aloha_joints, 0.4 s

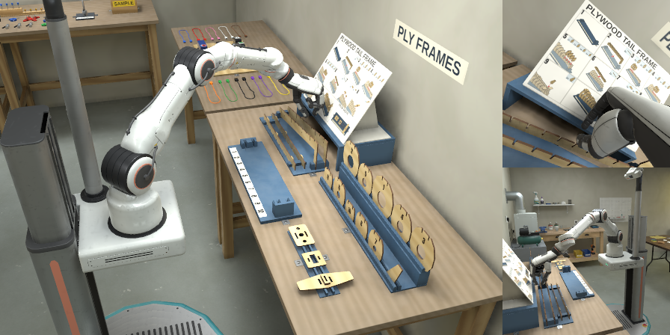R joints -39 49 63 -62 49 61, 768 447 138, 16 -2 -99, 98 -8 16, 3, tips 21 49 177, 23 84 178, 9 62 105, -14 57 94, -30 56 84. Torso joints 549. Base. Camera 101 -1164 1051, 21 80 -56, 97 -26 0
[-0.689, 0.859, 1.091, -1.074, 0.862, 1.057, 0.02, 0.021, 0.049, 0.177, 0.023, 0.084, 0.178, 0.009, 0.062, 0.105, -0.014, 0.057, 0.094, -0.030, 0.056, 0.084, 0.549, 0.000, 0.000, 0.000]

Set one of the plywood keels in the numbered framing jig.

[-0.698, 0.895, 1.096, -1.102, 0.832, 1.124, 0.02, 0.022, 0.049, 0.177, 0.022, 0.085, 0.178, 0.009, 0.062, 0.105, -0.014, 0.057, 0.093, -0.030, 0.056, 0.084, 0.549, 0.000, 0.000, 0.000]
